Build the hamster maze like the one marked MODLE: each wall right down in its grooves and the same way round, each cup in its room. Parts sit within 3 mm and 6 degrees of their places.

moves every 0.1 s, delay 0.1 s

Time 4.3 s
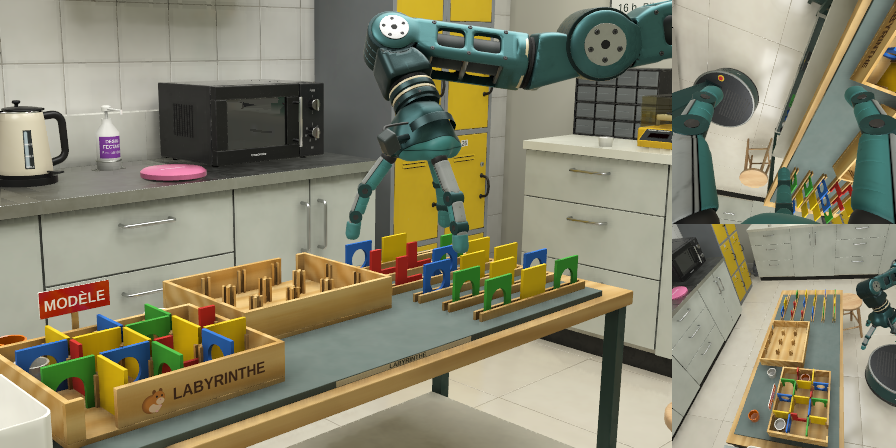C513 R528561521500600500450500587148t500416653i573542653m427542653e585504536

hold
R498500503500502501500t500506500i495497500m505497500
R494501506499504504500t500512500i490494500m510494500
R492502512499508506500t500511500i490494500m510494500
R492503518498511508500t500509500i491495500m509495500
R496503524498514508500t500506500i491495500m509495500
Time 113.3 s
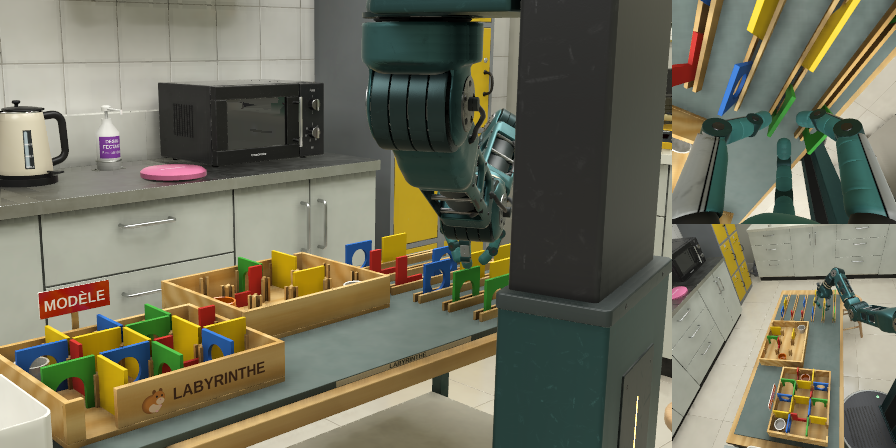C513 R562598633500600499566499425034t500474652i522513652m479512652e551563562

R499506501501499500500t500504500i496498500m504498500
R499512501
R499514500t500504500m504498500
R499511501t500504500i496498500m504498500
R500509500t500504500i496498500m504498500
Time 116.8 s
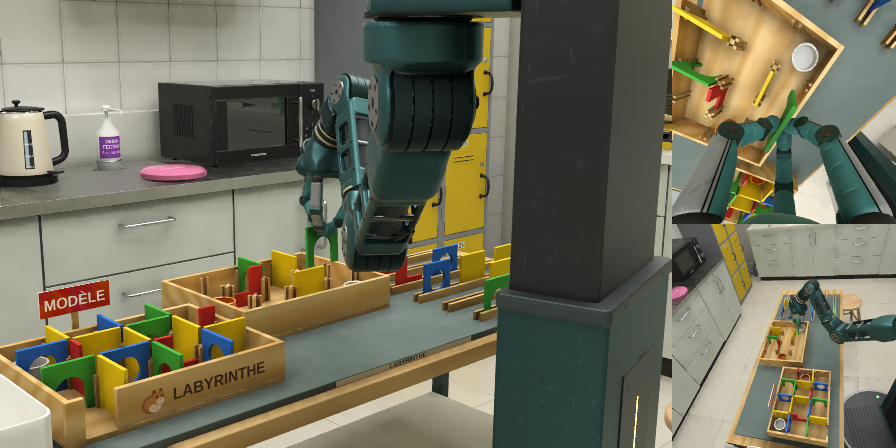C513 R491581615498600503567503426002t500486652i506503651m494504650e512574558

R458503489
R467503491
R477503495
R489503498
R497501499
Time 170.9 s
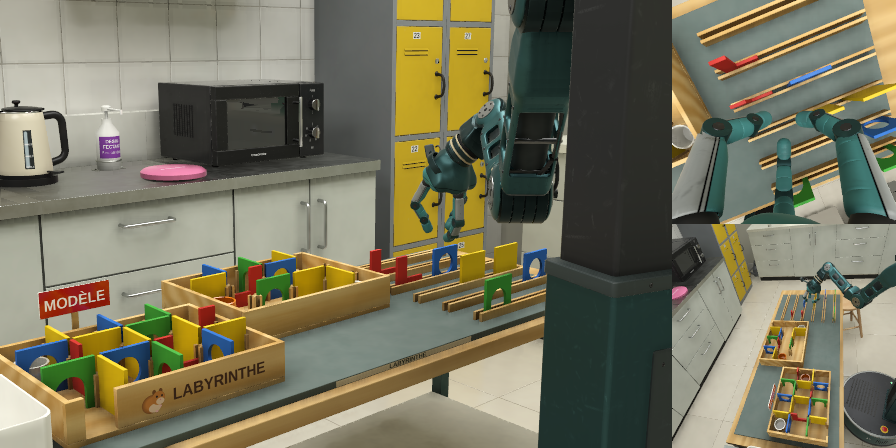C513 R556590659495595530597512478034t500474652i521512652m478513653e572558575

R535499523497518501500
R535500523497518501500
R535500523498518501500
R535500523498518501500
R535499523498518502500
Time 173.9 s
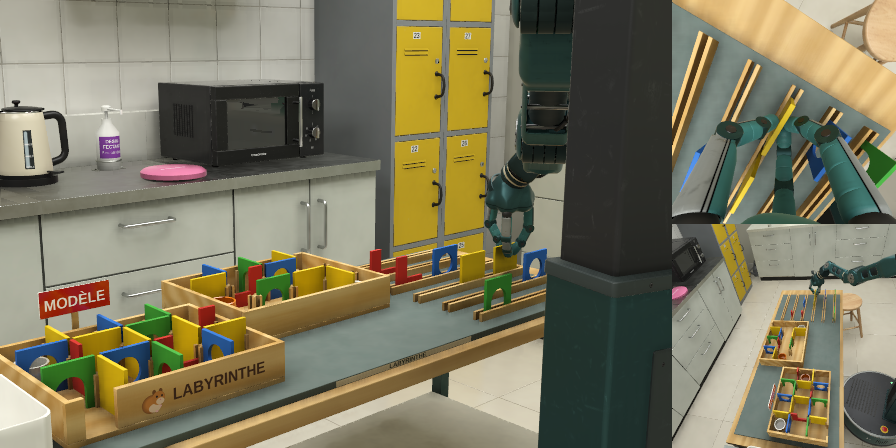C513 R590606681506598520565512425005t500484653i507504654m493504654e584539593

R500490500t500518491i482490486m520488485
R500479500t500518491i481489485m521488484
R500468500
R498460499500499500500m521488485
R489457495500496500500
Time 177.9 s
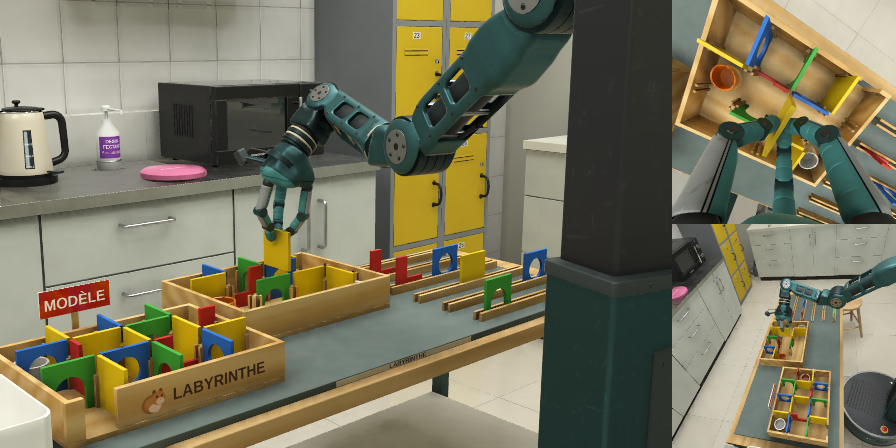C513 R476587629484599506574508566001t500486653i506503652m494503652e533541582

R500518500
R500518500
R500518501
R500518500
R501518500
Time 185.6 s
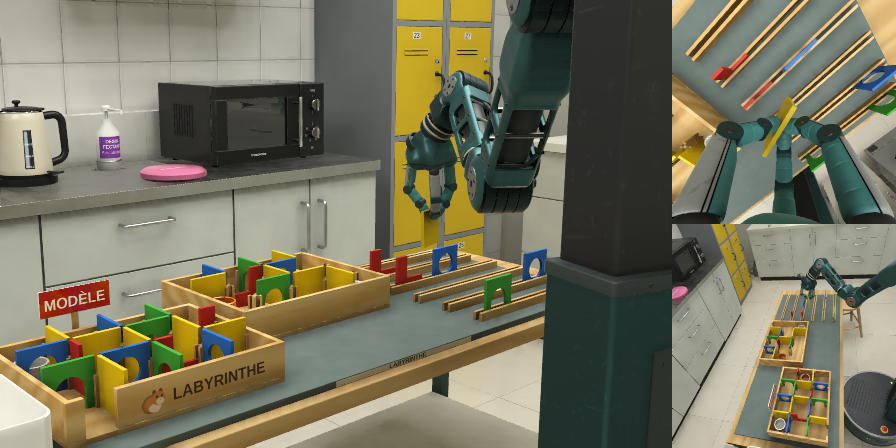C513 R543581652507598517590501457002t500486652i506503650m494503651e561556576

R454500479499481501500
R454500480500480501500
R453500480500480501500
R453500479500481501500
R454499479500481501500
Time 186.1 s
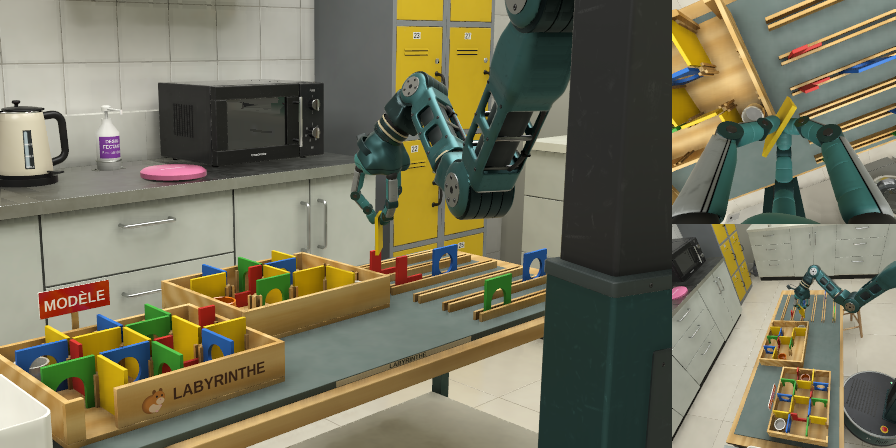C513 R517582640500598518600502492002t500486652i506503650m494503651e552557573

R454500479500480500500
R454500480499480500500
R454500480499481501500
R454500480500481501500
R454500479500481501500
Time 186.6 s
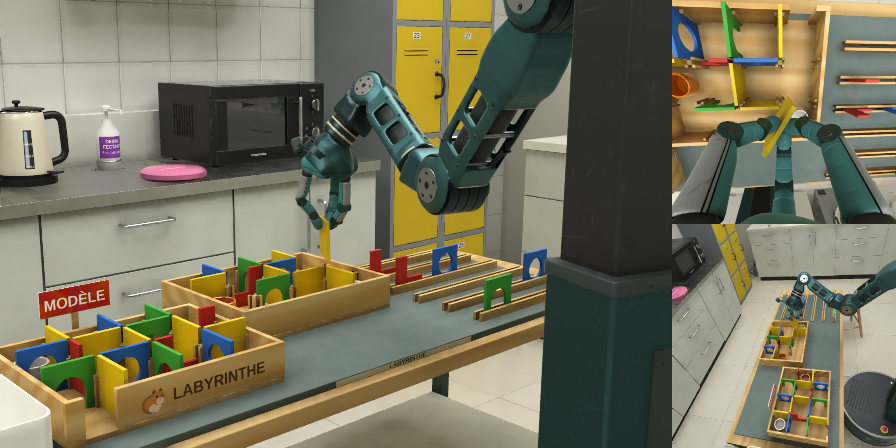C513 R495582630494598517597502524002t500486652i506503650m494503651e544554573

R454499479500481501500
R454500479499480501500
R457501481499482501500
R462502484500484501500
R471503487500488501500
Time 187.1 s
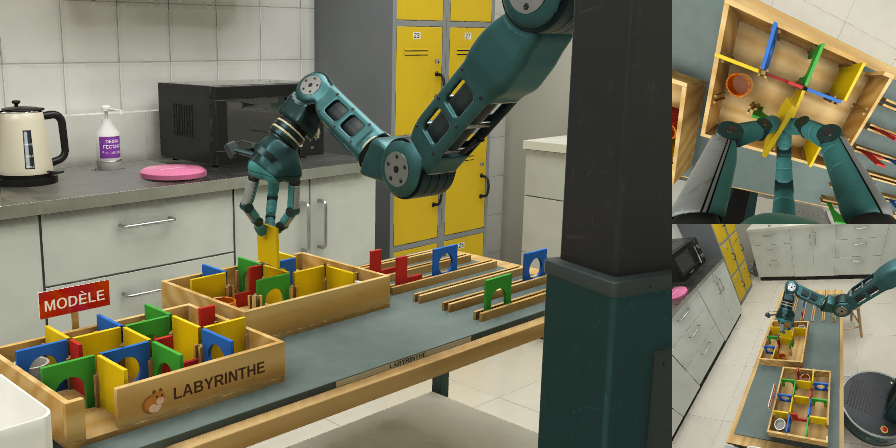C513 R470582619488598513583503556002t500486652i506503650m494503651e531548573

R480504491500491500500
R489503495500495500500
hold
hold
hold
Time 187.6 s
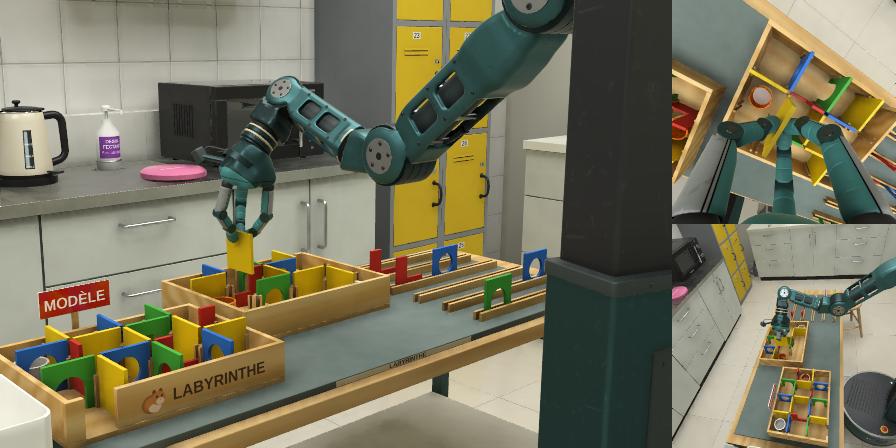C513 R460583615486598511574503568002t500486652i506503650m494503651e525544574

hold
R501506500500500501500
R501511501500500502500
R501515501
R501517501
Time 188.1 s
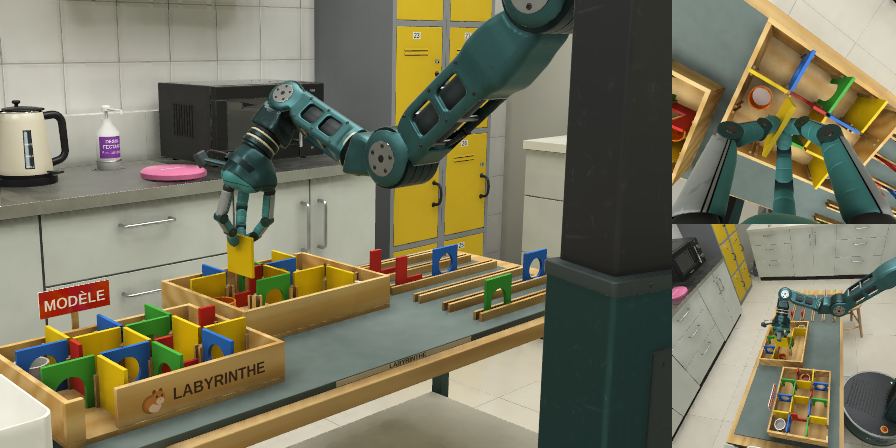C513 R461586615484598511574504568002t500486652i506503650m494503651e526545573

R501518500
R500518500
R500518500
R500518500
R500518500
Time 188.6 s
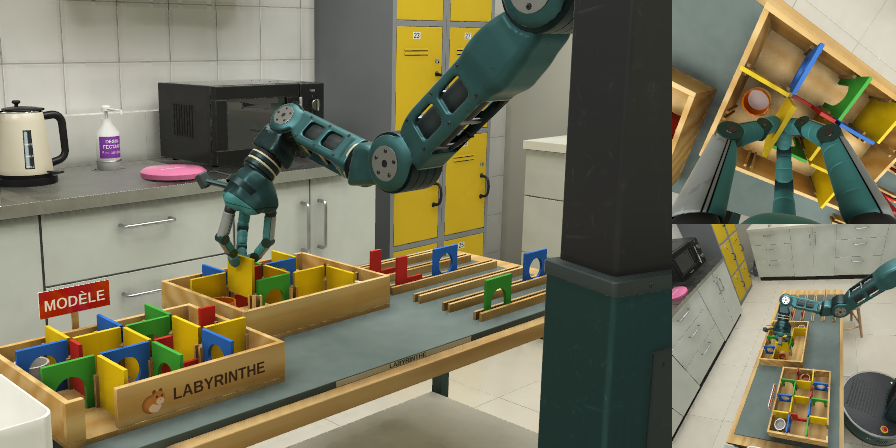C513 R461595615484598511574504568002t500486652i506503650m494503651e527546572

R500517500
R500513500
R500509500
hold
hold
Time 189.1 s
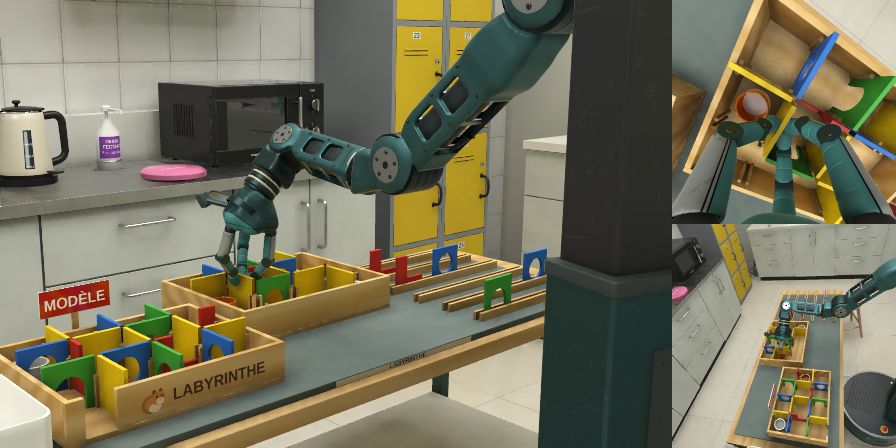C513 R461603615484598511574504568002t500486652i506503650m494503651e527547572

hold
R500501500t500513493i486492490m514492490
Rt500504497i498499497m502499497
Rt500493500i511506501m489506501
Rt500489501i516509502m484509502
Rt500489501i517510503m483510503
R501497500t500494501i509505502m489506502
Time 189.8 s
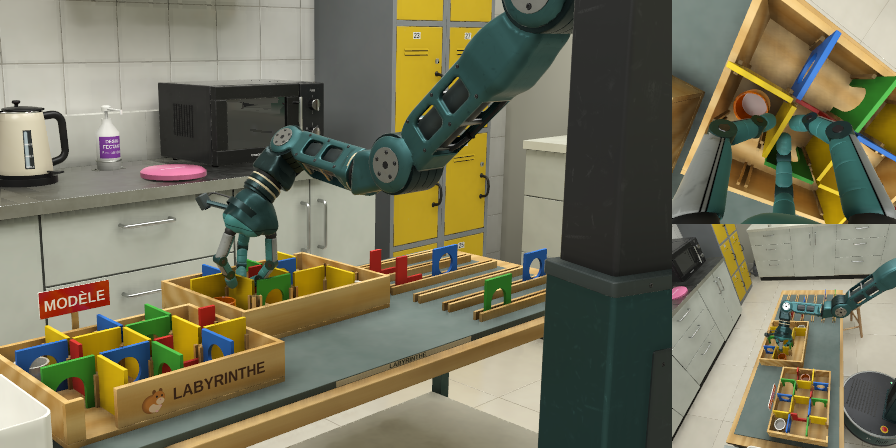C513 R461603615484598511574504568022t500478652i517510651m486508651e527547572

R502490499m490506502
R504480498m491505502
R510471499499503500500i499500500m492504502
R519468501499508499500m499500501
R532478501499513499500m503498500
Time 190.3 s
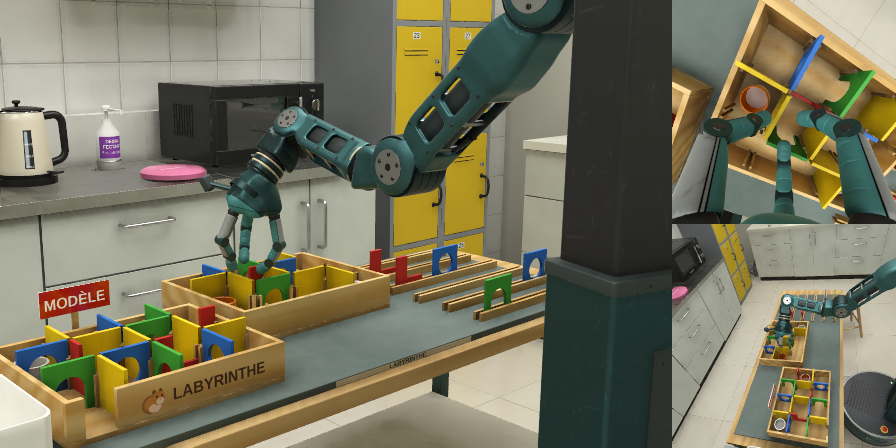C513 R464594615485598511576505565038t500474653i522513653m474515653e528548572

R541491501499517498500m504498499
R546499502498518498500
R546499502498518498500
R546500502498519498500
R546501502498519498500
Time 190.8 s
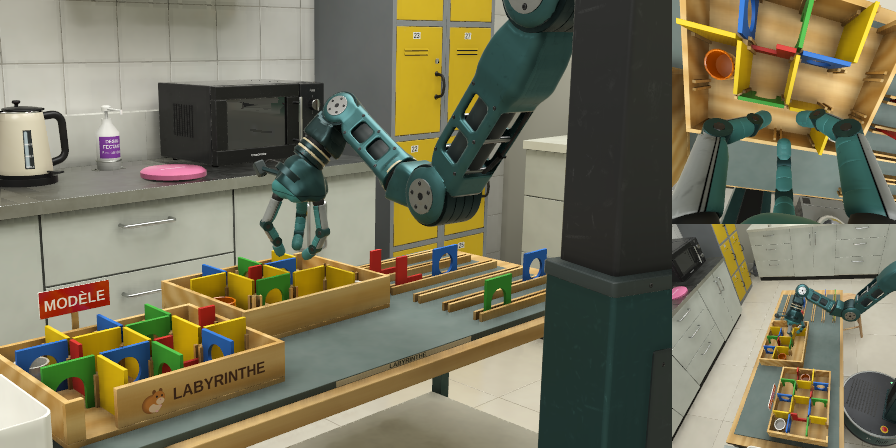C513 R489590616492599512594504535035t500474653i522513653m478513653e543559565

R546501502498519499500
R546500502498519499500
R546500502497519498500
R546500502497518498500
R546500502498518499500
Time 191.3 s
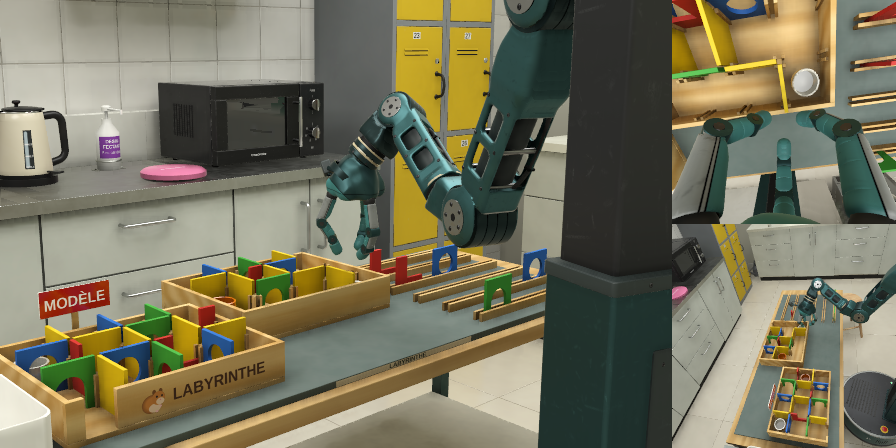C513 R511590617497599510600503504035t500474653i522513653m478513653e553564560

R546500502498519499500
R547501502497519499500
R546501502497518499500
R546500502498518500500
R546500502498519500500
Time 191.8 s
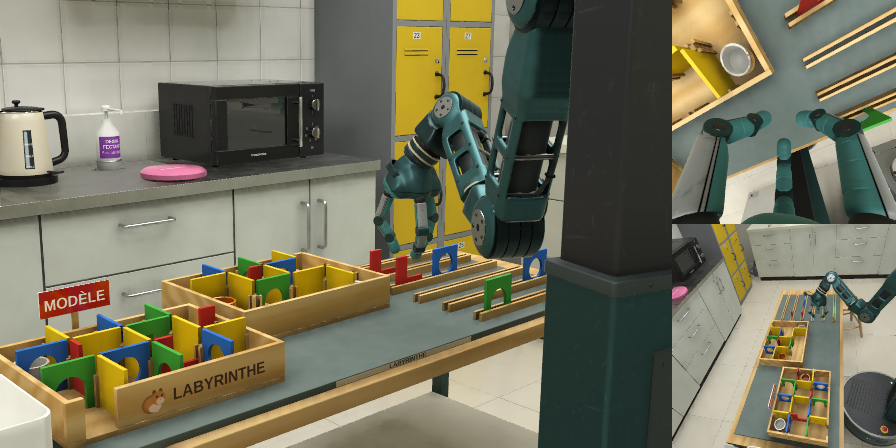C513 R536590618500600506595502470035t500474653i522513653m478513653e563568555

R546500502498519499500
R546500502498519499500
R546500502498518500500
R546501502498518500500
R541507502498516500500
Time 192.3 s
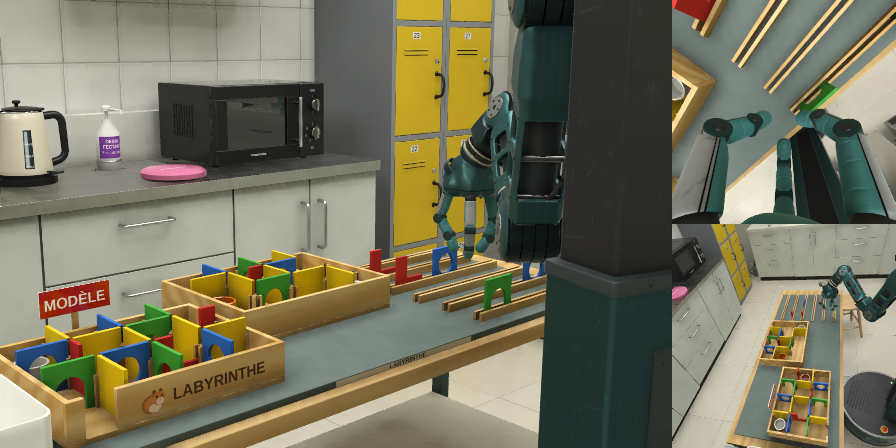C513 R564590619500600501577501436035t500474653i522513653m478513653e572569552

R534514501498514500500
R521519500499509500500
R510519500500504500500
R503513500
hold
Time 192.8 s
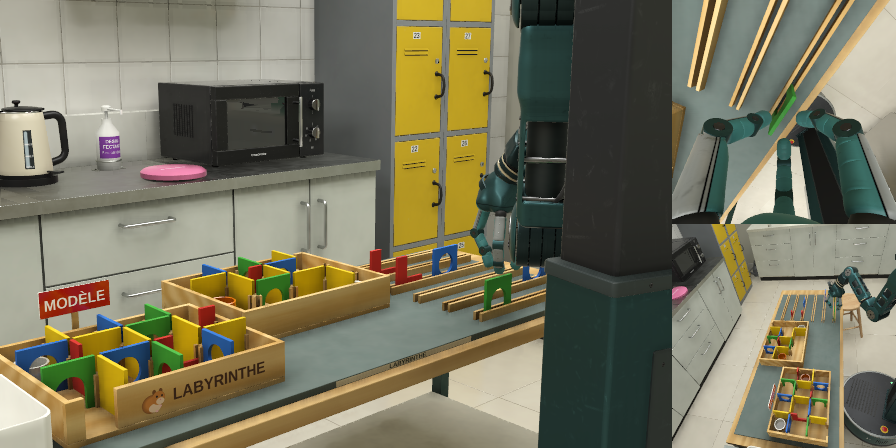C513 R574598619499600499567500426035t500474653i522513653m478513653e574569549

hold
hold
R499505500t500506500i495497500m504497500
R498511499501501499500
R499513499t500506500i495497500m504497500
R500512499t500506500i495497500m505497500
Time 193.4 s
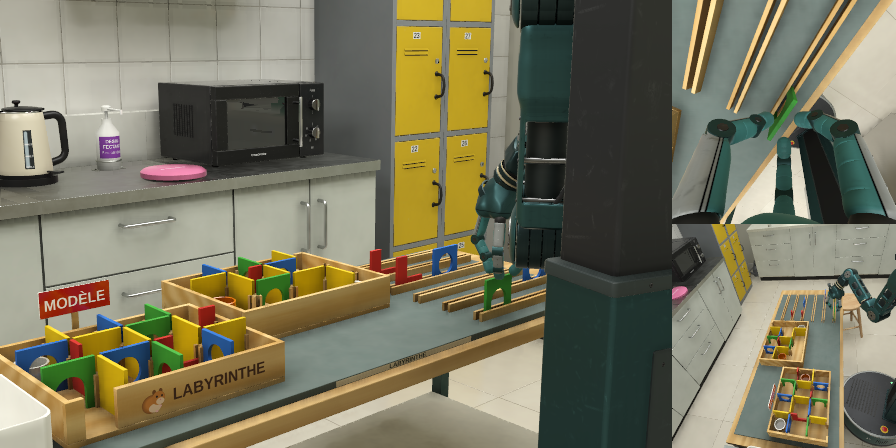C513 R574601620500600500567500425027t500478653i519511653m480511653e573570547

R500509500t500506500i495497500
R500506500t500506500i495497500m505497500
R500503501t500506500i495497500m505497500
Rt500506500i495497500m505497500
Rt500501499i499499499m505497499
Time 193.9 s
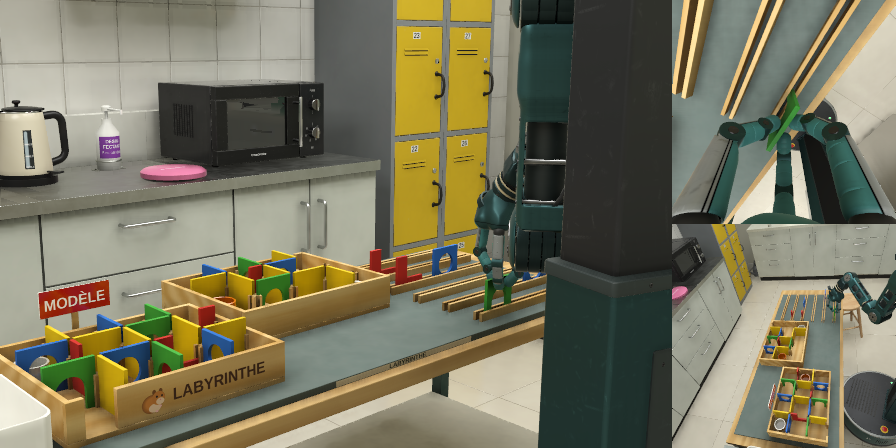C513 R574605620501600500566500425011t500487654i512507653m487507653e573570546

Rm506497499
Rm506496499
Rt500506498i495497498m504498498
Rt500513495i488493494m510494494
Rt500518491i482489489m516490488
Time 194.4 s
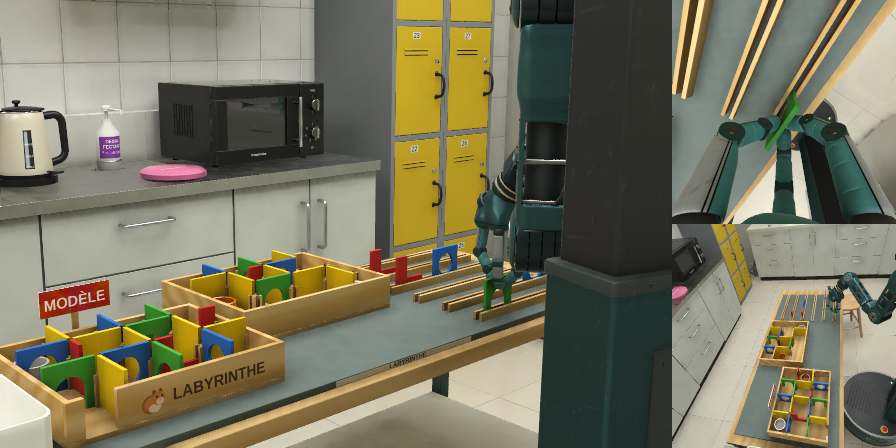C513 R574605620501600500566500425007t500487653i510506652m491505653e573570546

Rt500519489i482489488m518489486
R500498500t500520489i485491490m516490488
R500490499t500519490i486491490m515490489
R500479499i486491490m514490490
R500467500i486491490m514490489
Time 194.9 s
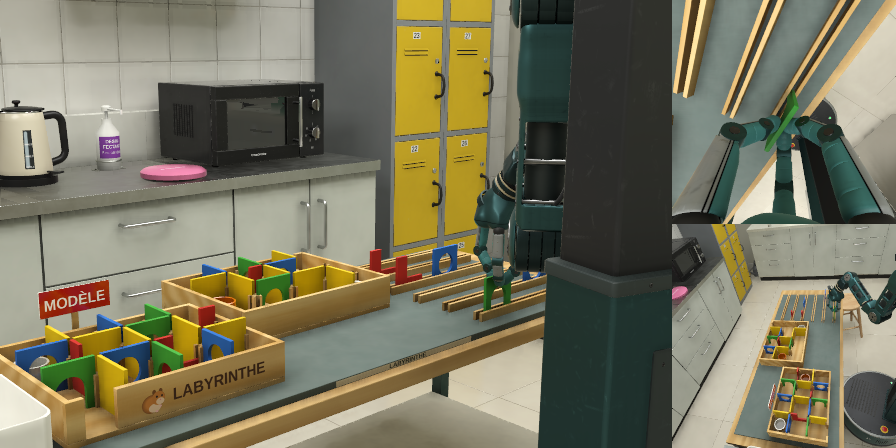C513 R574602619501600501566500425002t500487653i506504651m494504651e573570547

R498459502i484491489m516490488
R488458505
R477463510
R464477515500500501500
R454491519
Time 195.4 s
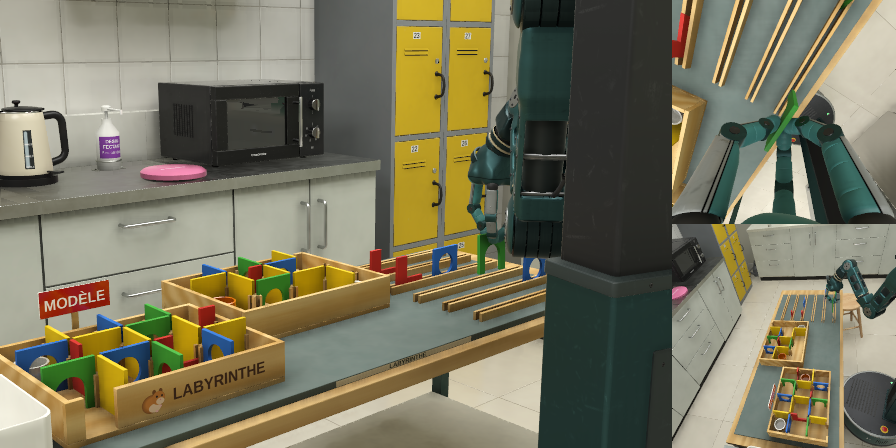C513 R569584621501600501566500425002t500487653i506504651m494504651e573567557

R450499520
R450500521
R451500521
R451500520501500501500
R451500520
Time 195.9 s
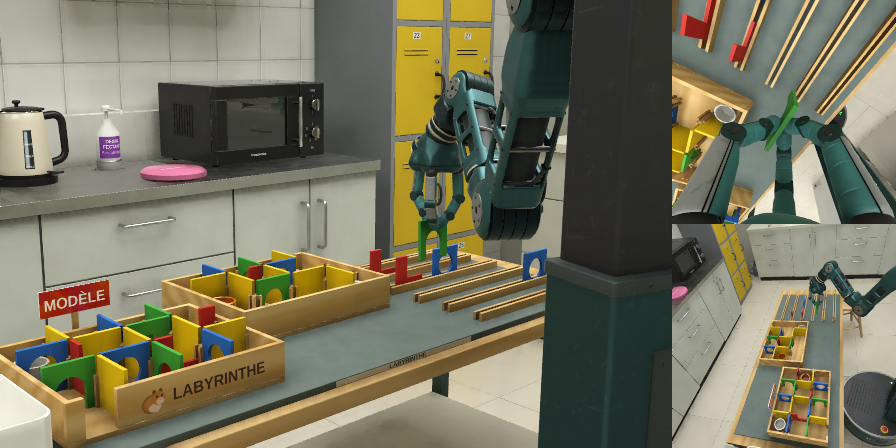C513 R541581633500600500566500425002t500487653i506504651m494504651e560562568

R451500520501499501500
R451500521
R451500521502500501500
R451500521
R452500520501500501500
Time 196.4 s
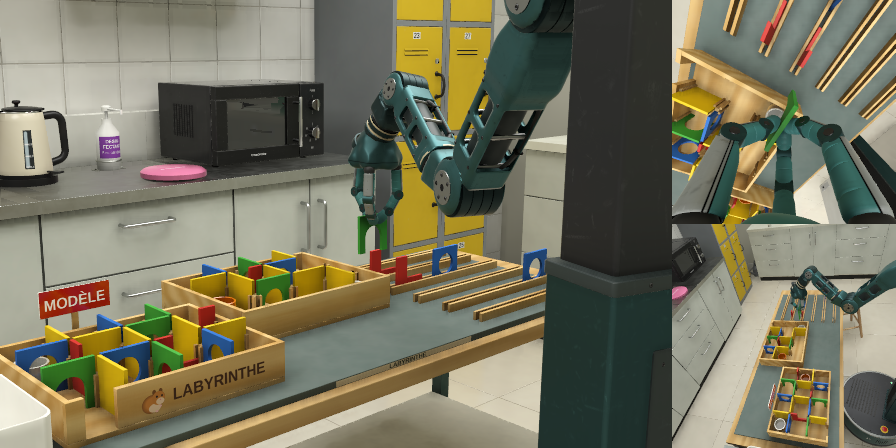C513 R517581643499600501567502426002t500487653i506504651m494504651e550555575

R455501519
R461502516501500501500
R470504513
R479504509
R489502505
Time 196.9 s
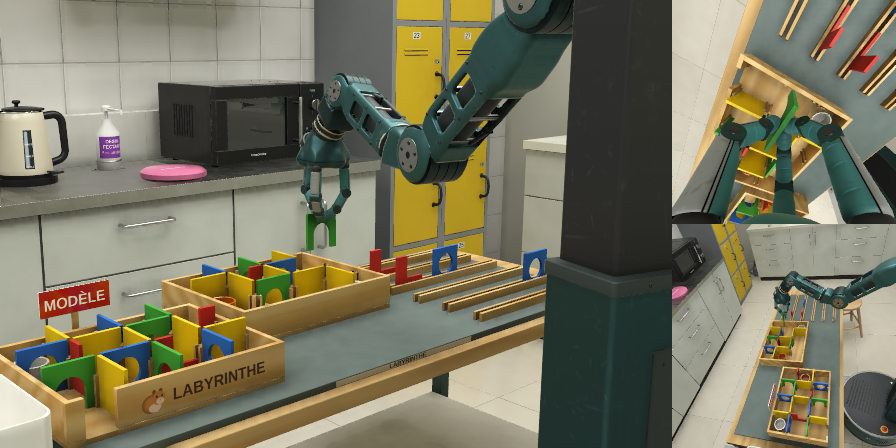C513 R494583652499600502567502426002t500487653i506504651m494504651e538544582

hold
R501500500501500501500
R501500500
hold
R500501500
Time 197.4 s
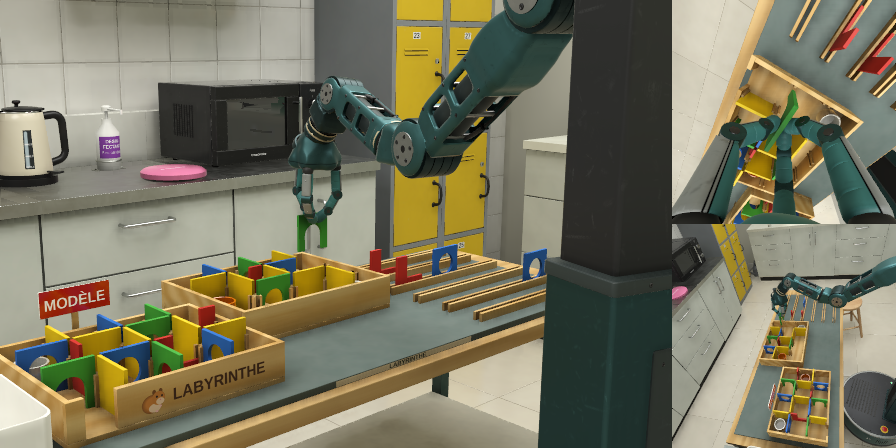C513 R491583653498600503567504426002t500487653i506504651m494504651e536543583

R501505500501500500500
R502511500502499500500
R501515500502499500500
R501517500
R500517500
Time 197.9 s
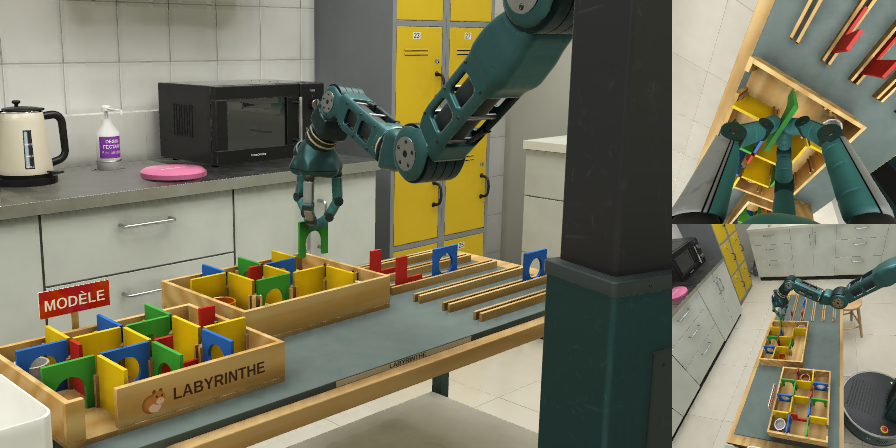C513 R492588654498600505567505426002t500487653i506504651m494504651e537545581

R500518500
R500519500
R501521500
R500518500
R500516500
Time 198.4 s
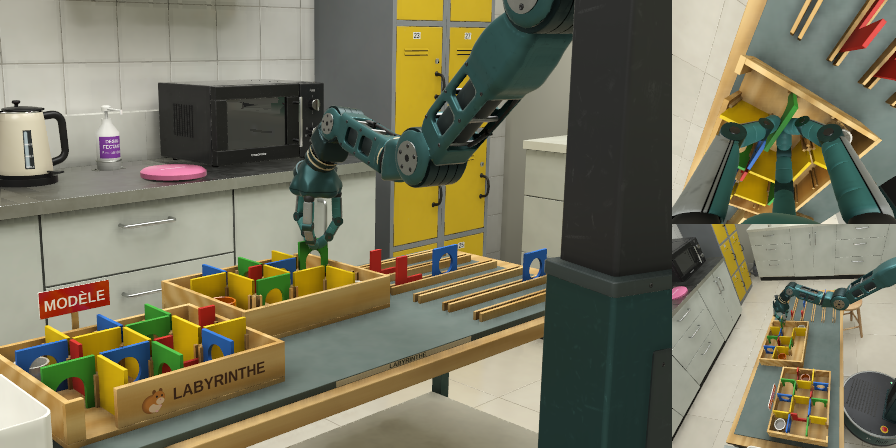C513 R492598654498600505567505426002t500487653i506504650m494504651e538546580

R500512500
R500508500
R500505500
hold
hold
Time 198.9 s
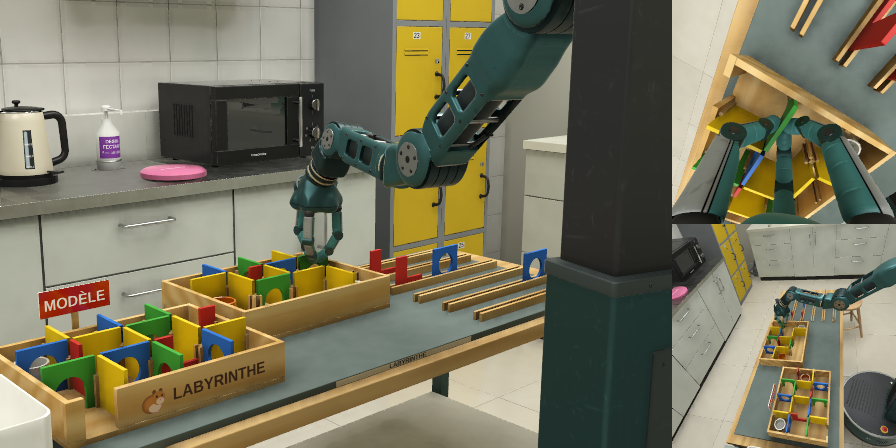C513 R492603654498600505567506426002t500487653i506504650m494504651e538546580

hold
Rt500510495i492495495m508495495
R500501500t500499500i499500500m501500500
Ri501500500m499500500
Rt500499500i501501500m498501500
R500500500t500499499i502501499
